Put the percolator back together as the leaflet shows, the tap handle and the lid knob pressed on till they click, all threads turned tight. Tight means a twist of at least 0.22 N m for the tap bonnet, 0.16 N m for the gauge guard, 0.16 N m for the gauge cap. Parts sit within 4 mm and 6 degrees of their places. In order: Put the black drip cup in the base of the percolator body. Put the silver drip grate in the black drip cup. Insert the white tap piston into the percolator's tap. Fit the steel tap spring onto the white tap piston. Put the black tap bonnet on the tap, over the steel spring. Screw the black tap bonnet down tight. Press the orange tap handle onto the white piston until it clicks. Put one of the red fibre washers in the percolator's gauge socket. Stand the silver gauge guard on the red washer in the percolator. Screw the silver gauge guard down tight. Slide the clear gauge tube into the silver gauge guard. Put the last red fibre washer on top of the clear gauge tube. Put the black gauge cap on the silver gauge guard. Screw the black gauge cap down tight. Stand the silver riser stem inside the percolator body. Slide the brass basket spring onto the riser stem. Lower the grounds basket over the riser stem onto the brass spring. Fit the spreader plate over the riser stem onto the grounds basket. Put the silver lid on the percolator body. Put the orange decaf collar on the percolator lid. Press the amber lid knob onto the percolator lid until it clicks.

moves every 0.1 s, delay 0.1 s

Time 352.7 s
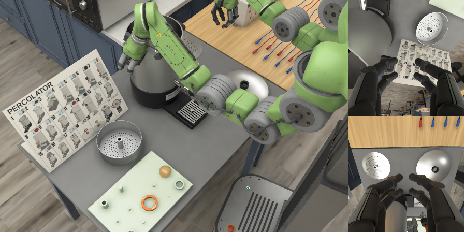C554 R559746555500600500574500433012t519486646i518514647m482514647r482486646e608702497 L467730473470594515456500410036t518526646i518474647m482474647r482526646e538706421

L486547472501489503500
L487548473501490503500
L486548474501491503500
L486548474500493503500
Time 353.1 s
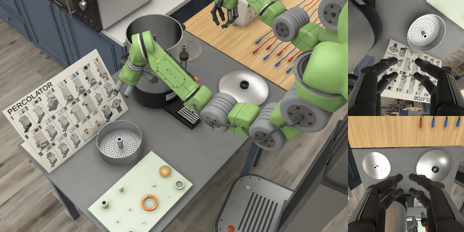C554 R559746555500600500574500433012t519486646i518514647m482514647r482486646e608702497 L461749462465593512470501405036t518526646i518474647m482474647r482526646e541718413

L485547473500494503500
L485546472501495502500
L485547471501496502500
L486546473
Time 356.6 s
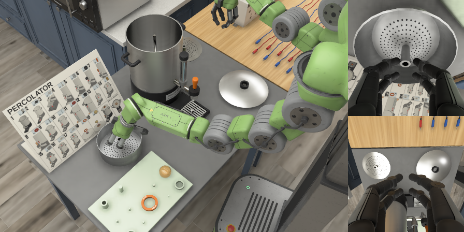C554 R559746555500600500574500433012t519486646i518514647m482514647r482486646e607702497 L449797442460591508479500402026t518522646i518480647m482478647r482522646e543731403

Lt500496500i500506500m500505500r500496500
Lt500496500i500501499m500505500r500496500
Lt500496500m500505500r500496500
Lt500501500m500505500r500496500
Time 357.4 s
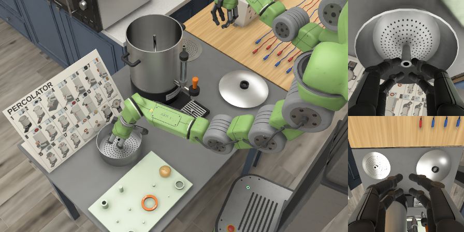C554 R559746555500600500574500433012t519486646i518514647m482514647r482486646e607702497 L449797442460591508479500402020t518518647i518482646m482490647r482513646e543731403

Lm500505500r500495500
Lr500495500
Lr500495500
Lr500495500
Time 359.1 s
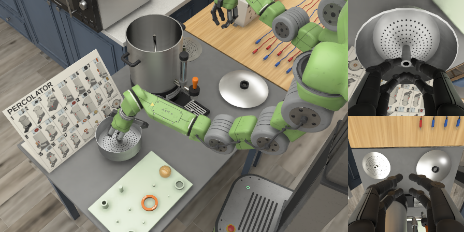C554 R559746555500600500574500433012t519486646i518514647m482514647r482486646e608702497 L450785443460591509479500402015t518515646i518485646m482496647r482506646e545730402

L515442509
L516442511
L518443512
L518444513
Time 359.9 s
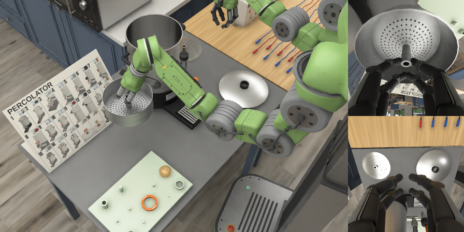C554 R559746555500600500574500433012t519486646i518514647m482514647r482486646e607702497 L463739452459591509479500402015t518515646i518485646m482496647r482506646e545719409

L518445521
L518447525e493466523
L518451530
L518456536
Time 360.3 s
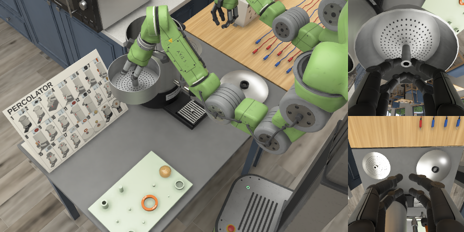C554 R559746555500600500574500433012t519486646i518514647m482514647r482486646e607702497 L470718461459591508479500402015t518515646i518484646m482496647r482506646e544706416

L518465543
L518473548
L517483552
L515491555
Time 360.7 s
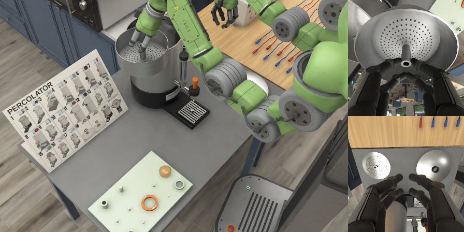C554 R559746555500600500574500433012t519486646i518514647m482514647r482486646e608702497 L477703478460591508479499402015t518515646i518485646m482496647r482506646e544693428

L513499556501500500500
L512505555
L510511552
L508514547
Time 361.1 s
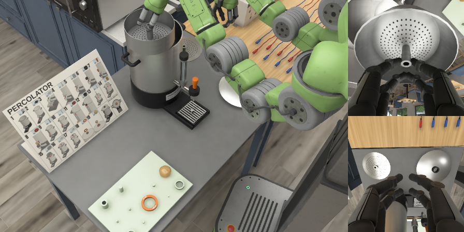C554 R559746555500600500574500433012t519486646i518514647m482514647r482486646e608702497 L482703502460592507480499402015t518515646i518484646m482496647r482506646e545683441

L506516535
L504516522
L502517510
L500515502
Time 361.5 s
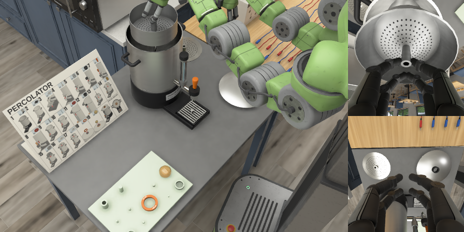C554 R559746555500600500574500433012t519486646i518514647m482514647r482486646e608702497 L484709518460591507480499402015t518515646i518484646m482496647r482506646e546677450

L500510497
hold
hold
hold
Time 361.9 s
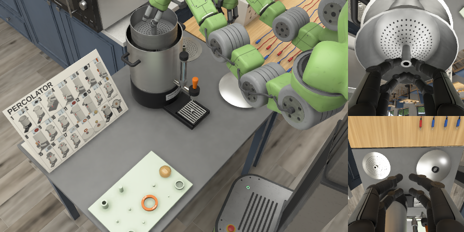C554 R559746555500600500574500433012t519486646i518514647m482514647r482486646e608702497 L484714519460591508479500402015t518515646i518484646m482496647r482506646e546680449

hold
L501498498
L501498497
hold
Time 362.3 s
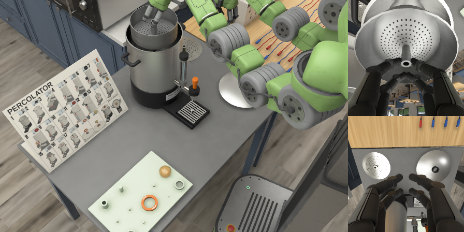C554 R559746555500600500574500433012t519486646i518514647m482514647r482486646e608702497 L484714519460591508479500402015t518515646i518484646m482496647r482506646e546680449

hold
L501498497
hold
hold
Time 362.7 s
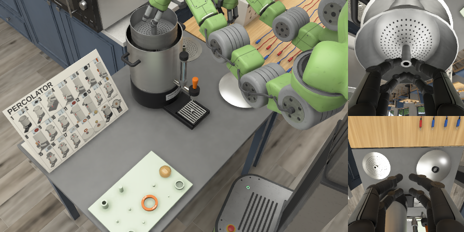C554 R559746555500600500574500433012t519486646i518514647m482514647r482486646e608702497 L484714519460591509479500402015t518515646i518484646m482496647r482506646e546681449

hold
hold
hold
L502499498
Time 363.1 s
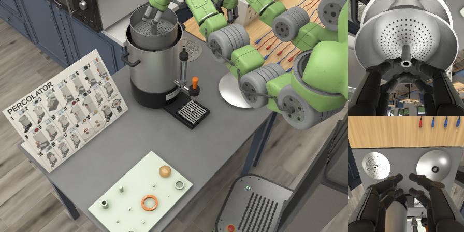C554 R559746555500600500574500433012t519486646i518514647m482514647r482486646e608702497 L484714518460591508479500402015t518515646i518484646m482496647r482506646e546681449

L502502498500500499500
L502504497
L501504497
L501504498
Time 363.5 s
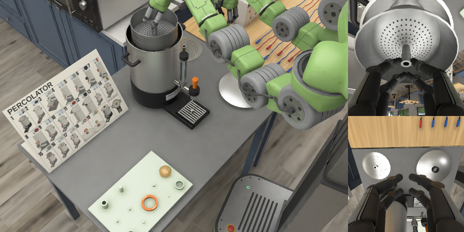C554 R559746555500600500574500433012t519486646i518514647m482514647r482486646e608702497 L484715518461592508479500402015t518515646i518484646m482496647r482506646e546681449

L501504498
L501504498
hold
hold
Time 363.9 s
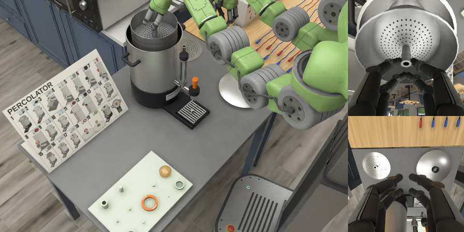C554 R559746555500600500574500433012t519486646i518514647m482514647r482486646e608702497 L484718519461592508479500402015t518515646i518484646m482496647r482506646e547682449

hold
L501505497
L501513497
L501521497
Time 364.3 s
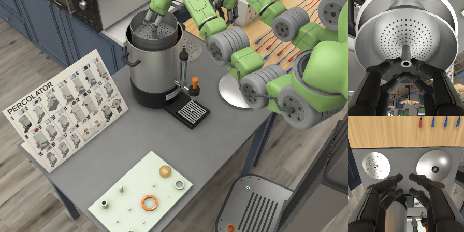C554 R559746555500600500574500433012t519486646i518514647m482514647r482486646e608702497 L484719518461592508479500402015t518515646i518484646m482496647r482506646e547683449

L501524498
L502527498
L502526498
L501524498
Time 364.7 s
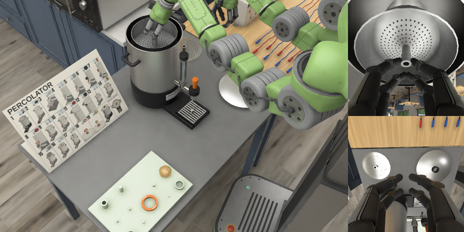C554 R559746555500600500574500433012t519486646i518514647m482514647r482486646e608702497 L484730518461592508479500402015t518515646i518484646m482496647r482506646e547688448

L501520498
L501515498
L501510498
L501504498
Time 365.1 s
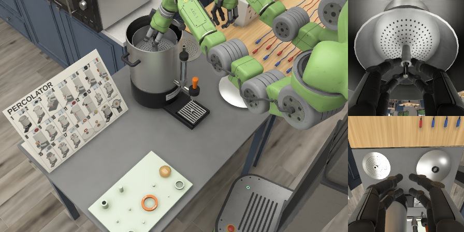C554 R559746555500600500574500433012t519486646i518514647m482514647r482486646e608702497 L484738518461592508479500402015t518515646i518484646m482496647r482506646e548693447

hold
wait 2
L501499498t500493497i500511496m500512494r500489495
Lt500499500i500501500m500501500r500499500
Lt500501500i500499500m500499500r500501500
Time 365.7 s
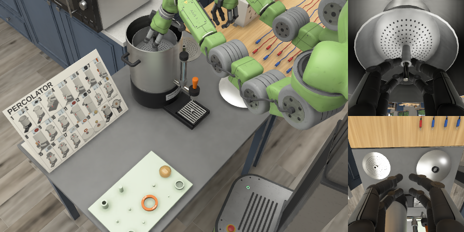C554 R559746555500600500574500433012t519486646i518514647m482514647r482486646e608702497 L484739518461592508479500402017t518516647i518483646m482495647r482508647e548693447

Lt500501500i500499500m500498500r500501500
Lt500502499i500498499m500498499r500502499
Lt500503499i500498499m500498499r500502499
Lt500508500i500491500m500488500r500512500
Li500492501m500484500r500513500
Lt500503501i500496501r500511500
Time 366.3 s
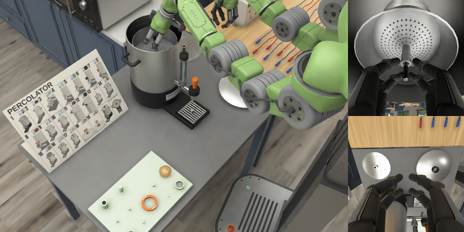C554 R559746555500600500574500433012t519486646i518514647m482514647r482486646e608702497 L484739518461592508479500402030t518523646i518477646m482488647r482515646e548693447

Lt500499500i500500501
Lt500498500i500502500
Li500502500
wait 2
R497501501500502500500 L501489498
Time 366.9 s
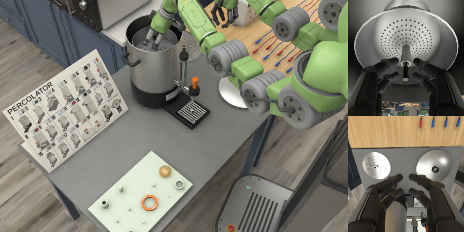C554 R559746555500600500574500433012t519486646i518514647m482514647r482486646e608702497 L484739518461592508479500402031t518523646i518476647m482477647r482523646e548693447

R493503503499506501500t500496500i500503500m500503500r500497500 L501480498
R489508506499510502500t500491500i500509500m500509500r500491500 L501472498
R486514509499513502500t500487500i500513500m500514500r500487500 L501472498
R484518511499516502500i500511500 L499472496
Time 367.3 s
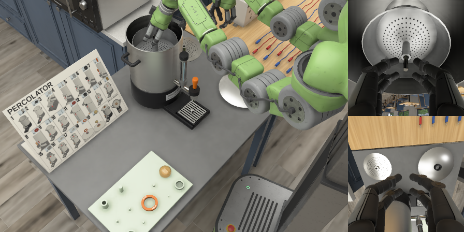C554 R556748557499600499569500428019t519482646i518517647m482517647r482483646e606703500 L484733518461592509479500402030t518523646i518477647m482477647r482523646e548691447

R482518511498518503500 L498477492
R483518510498519504500r500497500 L495480480
R485516510499519505500 L492482468500500499500
R487514509499520505500 L488484455499500497500
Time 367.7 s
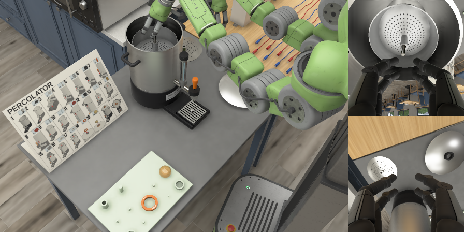C554 R549756562496600496550499413039t519473646i518528647m482528647r482473646e601708505 L483723516461591509479500402030t518523646i518477647m482477647r482523646e547688446

R488512508500520505500 L486487447499500496500
R488511508500520506500e498507503 L486492444498500495500e488512474
R489511508500519506500 L488497443498499494500
R490511508500519506500 L490501442498499493500
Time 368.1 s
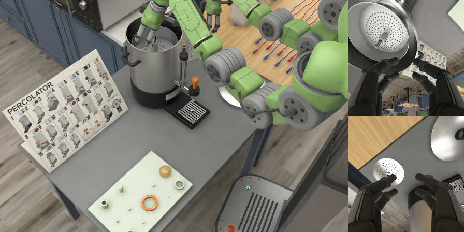C554 R543762566489599497524500403040t519472646i518528647m482528647r482472646e599712508 L478718496465593509479501402030t518523646i518477647m482477647r482523646e544693436

R490511508500519507500 L492504443497500492500
R491511507500519507500 L494508443497500492500
R491510507501519507500 L496511443497500491500
R491510507502519507500 L498515442497499491500
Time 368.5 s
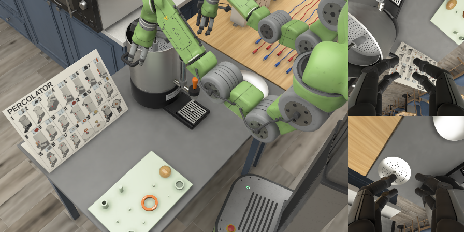C554 R539767570480598500497499400040t519472646i518528647m482528647r482472646e599715509 L475719474473596506479501402030t518523646i518477647m482477647r482523646e541696423

R491511507502519507500 L499517443497499491500
R492511506502518507500 L500520444498500491500
R491511506503518508500 L501521445498500491500
R491512506504518508500 L504524446498500492500
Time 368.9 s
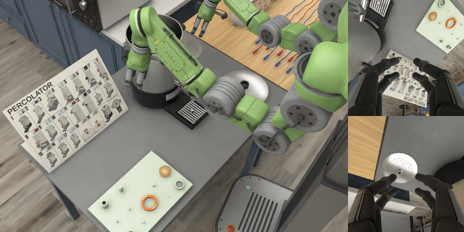C554 R535772573472596508471500404040t519472646i518528647m482528647r482472646e600720508 L475726451485599504479500402030t518523646i518477647m482477647r482523646e542699411

R491514507504518507500 L505526448498500493500
R491515507504518507500 L507528449498500494500
R489515508505518507500 L509529451498500495500
R489516508506518507500 L510531453498500496500
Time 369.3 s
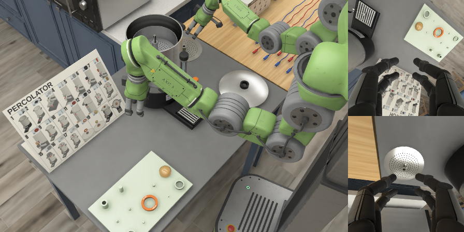C554 R530777577467592520448500415040t519472646i518528647m482528647r482472646e601725505 L476736430494600502479501402030t518523646i518477647m482477647r482523646e545704400

R487518510506518507500e499507495 L510533455499500497500e518505479
R486521511507518507500e493507497 L510536461499500497500e518506482
R484524513507517506500e495503498 L509536467e514515487
R485530512507515505500 L507532478
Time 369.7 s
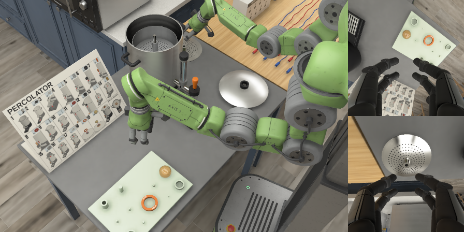C554 R525785582465587536428500431040t519472646i518528647m482528647r482472646e599727503 L480750412499600501479500402030t518523646i518477647m482477647r482523646e553708391

R485529513506513504500 L504524488
R490526508504508502500 L502514495
R496520504503504501500 L502506498
R500511500
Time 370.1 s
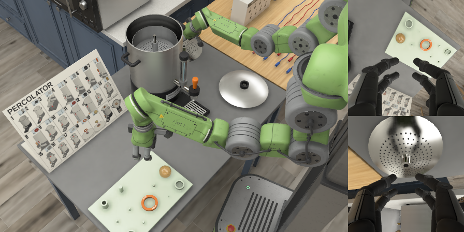C554 R519797587468582548417500445040t519473646i518528647m482528647r482472646e593727505 L482761406500600500479500402030t518523646i518477647m482477647r482523646e556715389

hold
hold
hold
hold
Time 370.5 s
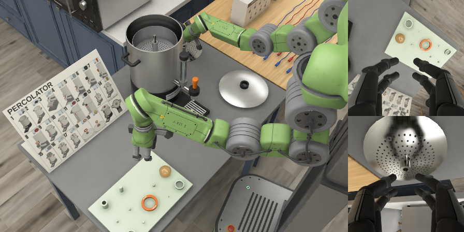C554 R519799587469581549416500446040t519472646i518528647m482528647r482472646e593727505 L483761406499600500479500402030t518523646i518477647m482477647r482523646e556715389

L500500500
hold
hold
hold
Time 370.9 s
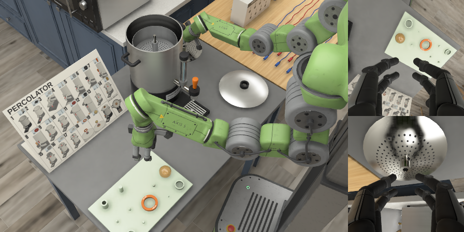C554 R518800587469581549416501446040t519472646i518528647m482528647r482472646e592727505 L482761406500600500479500402030t518523646i518477647m482477647r482523646e556715389

hold
R501499499
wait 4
R501506499500500501500e496489505
R501513499e494488507
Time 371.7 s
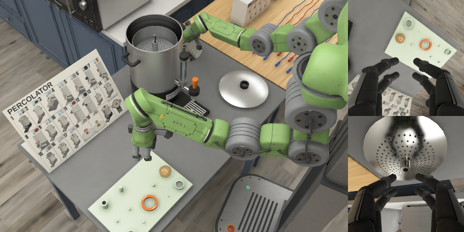C554 R518800587469581549416501446040t519472646i518528647m482528647r482472646e593727505 L482761406500600500479500402030t518523646i518477647m482477647r482523646e556715389

R501515499
R501513499
R500506500
hold
